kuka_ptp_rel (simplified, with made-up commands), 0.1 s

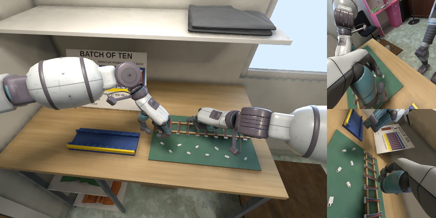R joints 93 66 -95 125 26 -36 27, 642 -184 77, 42 -9 -90, 55 81 17, 0, tips 44 95 117, 39 132 153, 7 49 80. L joints 102 42 -91 108 108 -65 -50, 565 37 115, -8 8 -99, 35 94 5, 9, tips 24 -37 133, 26 -79 135, 9 -54 93. Torso joints 469. Base. Head 0 46. Camera 203 0 630, 70 0 -72, 0 -100 0

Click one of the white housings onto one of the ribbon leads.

R: PTP_REL {A1 0.12, A2 0.04, A3 0.03, A4 0.08, A5 0.09, A6 -0.06, A7 -0.05}
L: PTP_REL {A1 1.14, A2 -0.51, A3 -2.08, A4 -0.89, A5 2.31, A6 1.20, A7 -3.85}
L: GRIP(8.8)
